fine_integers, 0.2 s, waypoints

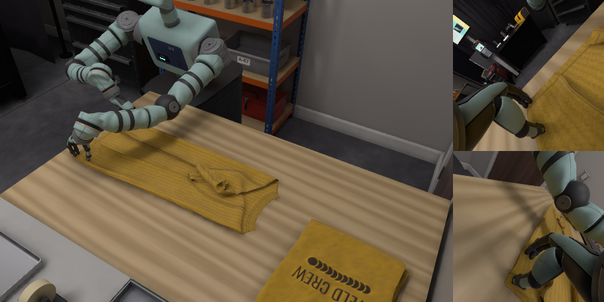R 455 62 16, 0 0 -100, -9 100 0, 42, tips 12 12 105, 18 67 105, 3 67 105. L 694 80 19, 0 0 -100, -9 100 0, 42, tips 13 -12 105, 18 -67 105, 4 -66 105. Base. Camera 1249 1090 923, -62 -45 -65, -59 81 1
45548,6155,1618,-1344,31382,43,4222,1226,1187,10493,1758,6681,10542,334,6657,10505,69426,7993,1934,-1437,31353,-14,4183,1254,-1210,10474,1765,-6661,10500,394,-6644,10505,0,0,0

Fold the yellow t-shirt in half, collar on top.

45652,6169,1365,-1342,31396,77,4136,1312,1238,10442,1780,6610,10545,339,6639,10521,69434,7938,1842,-1440,31356,-10,4176,1265,-1211,10477,1761,-6678,10500,404,-6666,10515,4,-12,0
